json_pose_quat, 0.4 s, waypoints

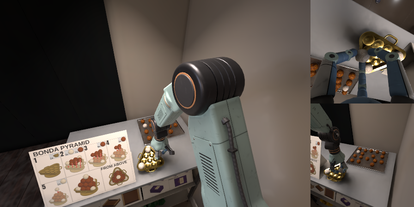R 387 -31 89, 0 -1 -100, 28 96 -1, 29, tips 0 -22 146, 20 12 146, -19 11 146. Base. Camera 49 170 739, 72 -37 -59, -46 -89 0
{"arm": {"position": [0.387, -0.031, 0.089], "rotation": [0.003, 0.143, 0.990, -0.003], "gripper": 0.029, "thumb": [0.000, -0.022, 0.146], "index": [0.020, 0.012, 0.146], "middle": [-0.019, 0.011, 0.146]}, "base": [0.000, 0.000, 0.000]}

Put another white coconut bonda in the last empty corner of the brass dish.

{"arm": {"position": [0.360, -0.019, 0.069], "rotation": [-0.002, 0.145, 0.989, -0.002], "gripper": 0.014, "thumb": [0.000, -0.018, 0.144], "index": [0.015, 0.009, 0.144], "middle": [-0.013, 0.008, 0.143]}}
